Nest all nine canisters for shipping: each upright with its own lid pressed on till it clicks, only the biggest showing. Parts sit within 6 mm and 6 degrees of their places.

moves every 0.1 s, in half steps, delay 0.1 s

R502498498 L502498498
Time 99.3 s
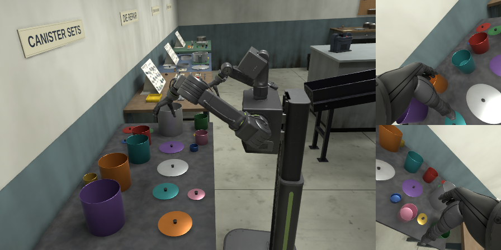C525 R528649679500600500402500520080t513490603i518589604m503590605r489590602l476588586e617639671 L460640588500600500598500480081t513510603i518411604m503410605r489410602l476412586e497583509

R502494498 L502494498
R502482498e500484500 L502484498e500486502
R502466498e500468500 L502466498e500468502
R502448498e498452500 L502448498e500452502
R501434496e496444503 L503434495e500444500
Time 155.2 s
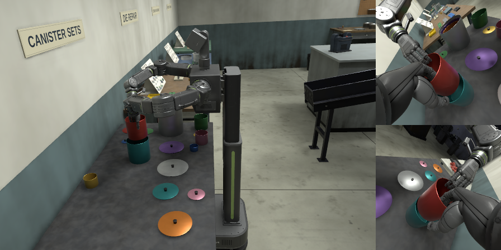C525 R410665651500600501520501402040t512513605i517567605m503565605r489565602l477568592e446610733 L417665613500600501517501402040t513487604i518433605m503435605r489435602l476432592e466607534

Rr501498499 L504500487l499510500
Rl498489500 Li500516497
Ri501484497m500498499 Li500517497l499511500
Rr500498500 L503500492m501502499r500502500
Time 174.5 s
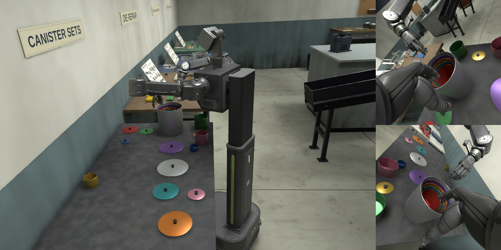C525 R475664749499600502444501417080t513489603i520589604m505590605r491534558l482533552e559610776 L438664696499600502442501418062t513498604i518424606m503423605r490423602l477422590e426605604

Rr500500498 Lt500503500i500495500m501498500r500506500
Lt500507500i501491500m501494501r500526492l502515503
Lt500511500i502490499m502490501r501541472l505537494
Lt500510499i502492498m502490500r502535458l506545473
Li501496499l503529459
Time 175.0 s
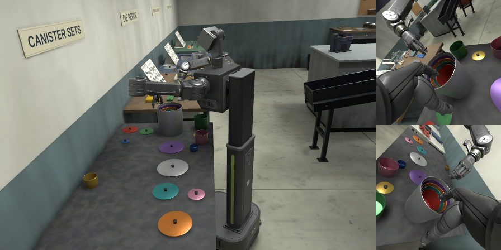C525 R475664749499600502444501417080t513489603i520589604m505590605r491534555l482532551e559610776 L438664696499600502442501418076t512505604i519415605m504417606r490450593l479438593e426605604

Lm500496499r501503480l501509467
Ll499498485
Lm500499500r500499496l500499496
R504500501500502500500t500510501i500495501m500494500 L495504497500496500500t500495501i500508501m500507500l500500498
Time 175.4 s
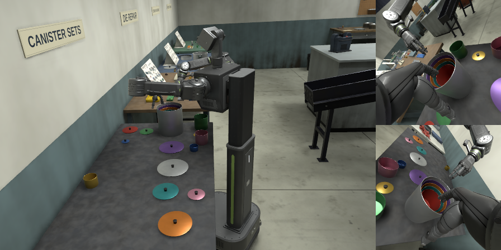C525 R475664749499600502444501417080t513489603i520589604m505590605r491534555l482532551e559610776 L438664696499600502442502418081t512511603i520411604m505410605r492467557l482467552e426605604

R505498509500508500500t500516501i500489501m500489500 L485512496500488500500t500489501i500512501m500512500
R509498521500518500500t500515501i500487501m500489500 L469526495500476500500t500489501i500512500m500513500
R513496534500528500500t500512500i500489500m500489500 L452540493500464500500t500487500i500511500m500513500
R519496544500536500500t500506500i500490500m500488500 L440550493500456500500t500488500i500510500m500511500
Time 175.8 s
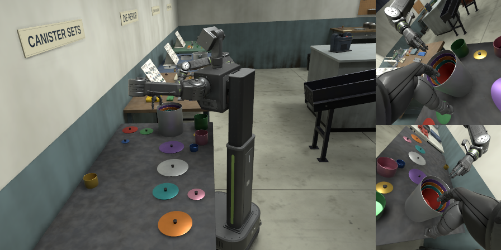C525 R475664750499600502441501419064t513503604i520578606m505580605r491534555l482532551e560610776 L436666695499600502447501415067t513502604i520422605m505421605r492466555l482467550e426606604

R520496552500540502500i500501500m500499500 L434554492500452500500t500494500i500506500m500505500
R520496554500544502500t500516499i500495500m500495499r500500499l501501498 L432556492500450500500t500494500i500504500m500504500
R520496554500544500500t500502500i500499500m500497500r501500500l501500499 L430558492500448500500t501489500i500504500m500505500l501500499
R520494554500544500500m500495500 L430558492500448500500t500498500i500501500m500502500l501500500e499504506
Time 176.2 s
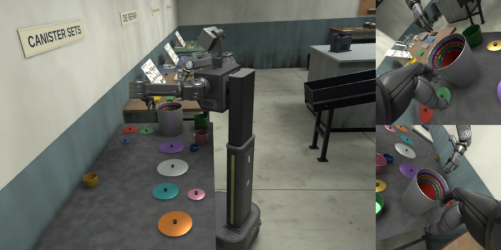C525 R478664758499600501426500433049t513511604i520573606m505573605r491534555l482533550e568610776 L426675694500600501470501405048t513492604i520431605m505430605r492466555l482467550e426608602

R522494553500544500500t500499500i500499500m500498500r500500501 L430558490500448500500t500493500i500504500m500504500e498500514
R522494553500544500500t500497500i500498500m500498500 L432556490500448502500t500504500i500499500m500499500e497502521
R522496553500544500500m500499500 L432556490500448502500t500503500e497512519
R520496554500544500500t500498500 L430556492500448502500e496528517
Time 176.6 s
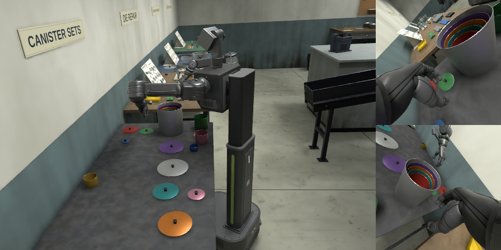C525 R481663767500600501411500453043t513513604i520569606m505568605r492534556l483532550e575611775 L414684693500600501498501400038t513485605i520435605m505434605r492466555l482467550e425609603

R520496554500544500500 L430558492500448500500e496542515
R520496554500542500500 L430558492500448500500
R520494554500542500500 L430558492500448502500
R520494554500544500500 L430558490500448502500
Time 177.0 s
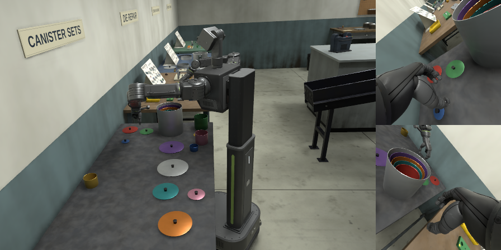C525 R484663776500600501403500476044t513511604i520568606m505568605r492534556l482532550e580611774 L403693692500600501527501404044t513489605i520433605m505433605r492466555l482467550e425614606

R520494554500544500500 L430558492500448502500
R520496554500544500500 L430556492500448500500
R520496554500544500500 L430556492500448502500
R520496554500542500500 L430558492500448502500
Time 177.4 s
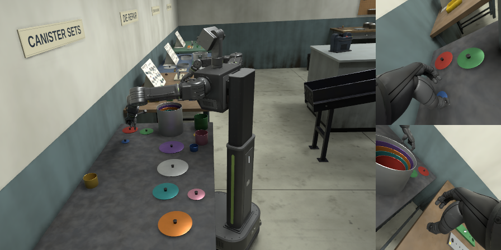C525 R487662785500600500400500501044t513511604i520568606m505568605r492534556l482532550e584612773 L391703691500600500553500415044t513489605i520433605m505433605r492466555l482467550e425621610

R520494552500542500500 L430558492500448502500
R519494546500538500500 L436552491500452502500
R516496538500532500500 L448542493500460502500
R510496525500522500500 L463530493500472502500
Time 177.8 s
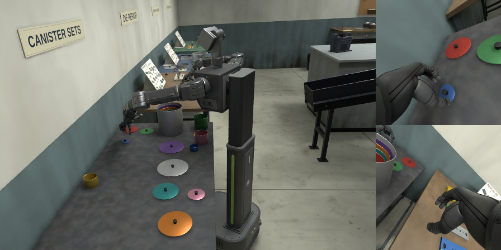C525 R490662794500600500403500524044t513511604i520568606m505568605r492534556l482532550e586612772 L380712690501600500575500433044t513489605i520433605m505433605r492466555l482467550e426629616

R506498513
hold
hold
hold
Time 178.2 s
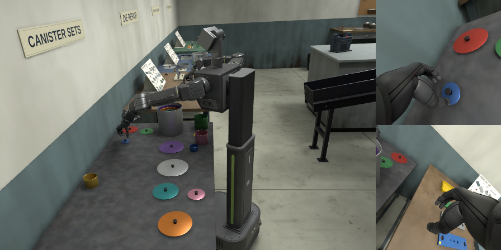C525 R492661798500600499406500533044t513511604i520568606m505568605r492534556l482532550e586612772 L375716690500600500582500443044t513489605i520433605m505433605r492466555l482467550e427633620

hold
L502510500t500495500i500505500m500505500e502504514
Re496492501 L502522500e503512522
L502532500t500495500i500505500m500505500
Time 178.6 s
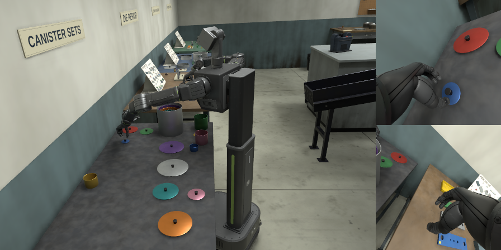C525 R492661798500600500406500533044t513511604i520568606m505568605r492534556l482532550e586612772 L375717690500600500582500443040t513487605i520435605m505435605r492466555l482467550e427633620

L502536498t500495500i500505500m500505500
L502530498t500496500i500505500m500505500
L502524498t500496500i500505500m500505500
L502514498t500496500i500505500m500505500
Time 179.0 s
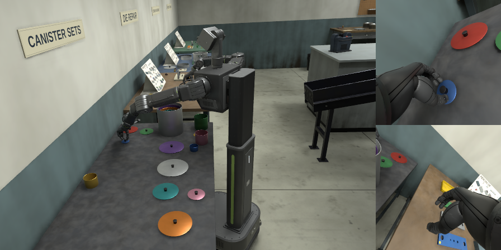C525 R492661798500600500406500533044t513511604i520568606m505568605r492534556l482532550e586611772 L375723690500600500582500443028t513482605i520441605m505441605r492466555l482467550e428636623

L502508498t500496500i500505500m500505500
L502504498t500495500i500505500m500505500
L502502498t500495500i500505500m500505500
L502502498t500495500i500506500m500505500
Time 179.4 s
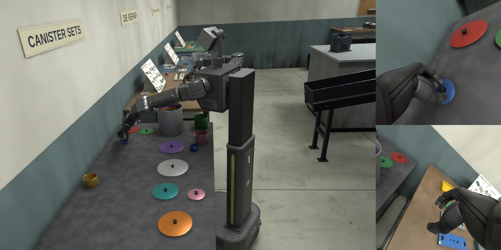C525 R492661798500600500406500533044t513511604i520568606m505568605r492534556l482532550e586611772 L375724690500600500582500443017t513477605i520447605m505447605r492466555l482467550e429638624

L502502498t500495500i500506500m500505500
Lt499495500i500506500m500505500
Lt500494500i500501500m500501500
L502498498t500494498i499503498m500502498
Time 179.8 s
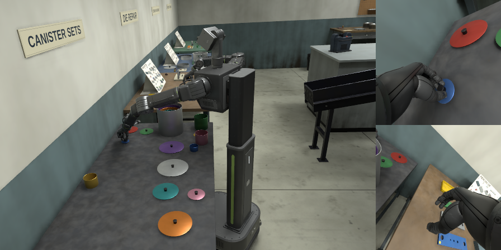C525 R492661798500600500406500533044t513511604i520568606m505568605r492534556l482532550e586611772 L375724690500600500582500443010t513474605i521452606m505451606r492466555l482467550e429638624

L502494498t501490496i498505497m500504497r500500498l500500498
L502486498t501487495i498508497m500507497
L507476495m500506498r500500497
L532472485l501500498
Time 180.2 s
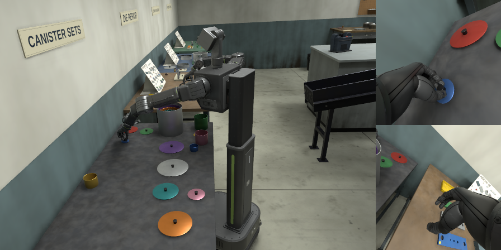C525 R491661798500600500406500533044t513511604i520568606m505568605r492534556l482532550e586611772 L375723690500600500582500443008t513472604i520452605m505452605r492466554l482467548e429638624

L563468473r500500498
L595464462r500500498l501500498e488468417
L618460452
L630456448r500500498l500500498
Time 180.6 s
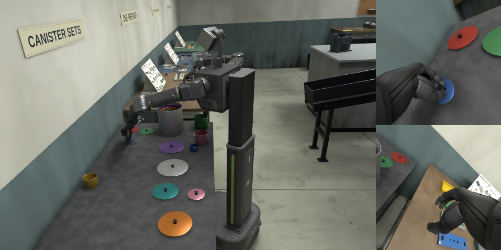C525 R492661798500600500406500533044t513511604i520568606m505568605r492534556l482532550e586611772 L385718686499600500582501443008t513472604i520452606m505452605r492466551l483467546e427634615

L630456448
L613462455r500500498l500500498e506484432
L589470462e505486453
L557482475
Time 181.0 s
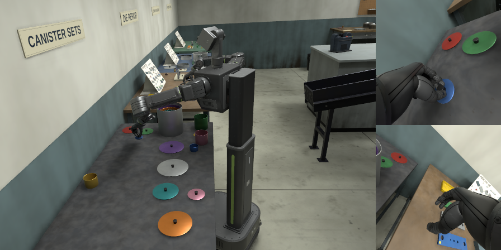C525 R492661798500600500406500533044t513511604i520568606m505568605r492534556l482532550e586611772 L404712679499600501582501443008t513472604i520452606m505452605r492466549l482467544e427631600

hold
Lr500499499l500499499
hold
hold
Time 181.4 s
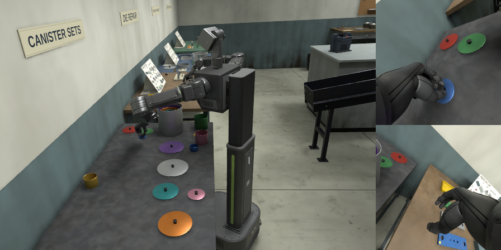C525 R492661798500600500406500533044t513511604i520568606m505568605r492534556l482532550e586611772 L409710676499600500582501443008t513472604i520452606m505452605r492466548l482467543e428629596

hold
Lr499499499l500499500 B495500498
B486500494
B474499490
R509494493502500502500 B464499486
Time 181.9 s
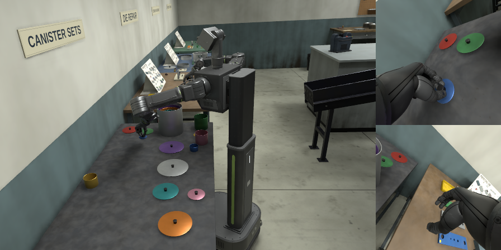C525 R494662797501600499406501534044t513511604i520568606m505568605r492534556l482532550e589611770 L411711676500600500582500442008t513472604i520452606m505452605r491465547l482466543e429629596

B454499483
B446499479
B439499477
R500498498 B434499474
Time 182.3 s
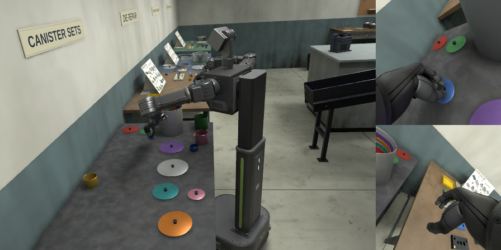C525 R516661789500600500408500538044t513511604i520568606m505568605r492534556l482532550e610612758 L428710672500600500579500439008t513472604i520452606m505452605r491465547l482465543e441629591

B430499473
L502498498 B428499472
B427500472
B429500472
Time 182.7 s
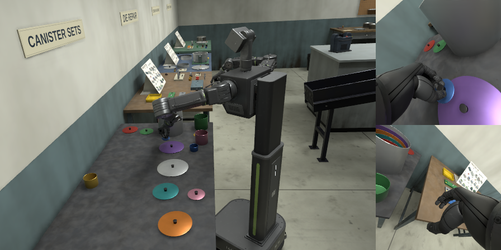C525 R550661775500600500411500545044t513511604i520568606m505568605r492534556l482532550e641612738 L453710666500600500574500433008t513472604i520452606m505452605r491465547l482465543e461629584

B432500473
B436499475
B442499478
B450499481
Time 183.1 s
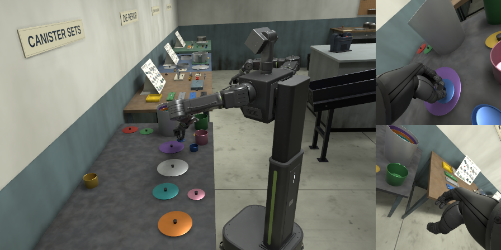C525 R583661758500600500414500552044t513511604i520568606m505568605r492534556l482532550e670611714 L478710656500600500569500427008t513472604i520452606m505452605r491465547l482465543e479629575

B459499484
B468499487
B479499492
B490500496
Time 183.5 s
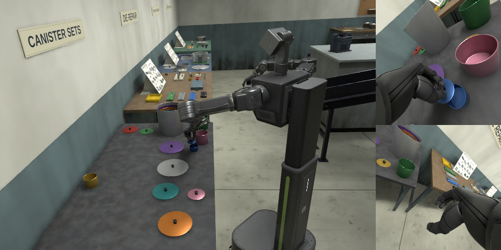C525 R603661746500600500417500556044t513511604i520568606m505568605r492534556l482532550e688611698 L493710650500600500565501424008t513472604i520452606m505452605r491465547l482465543e491629568

hold
hold
hold
hold
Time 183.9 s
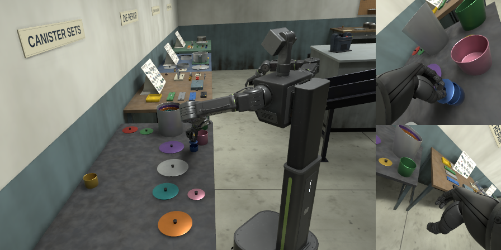C525 R606661745500600500417500556044t513511604i520568606m505568605r492534556l482532550e690611696 L495711649500600500565500424008t513472604i520452606m505452605r491465547l482465543e492629567

hold
hold
hold
hold
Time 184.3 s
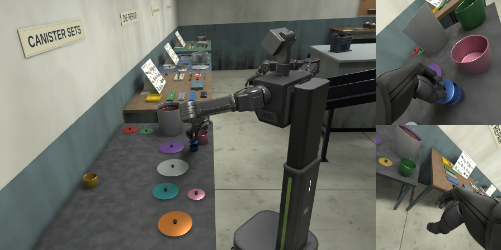C525 R606661745500600500417500556044t513511604i520568606m505568605r492534556l482532550e691611696 L495710649500600500565501424008t513472604i520452606m505452605r491465547l482465543e492629567

L502500500
L504500501
L504500501
hold
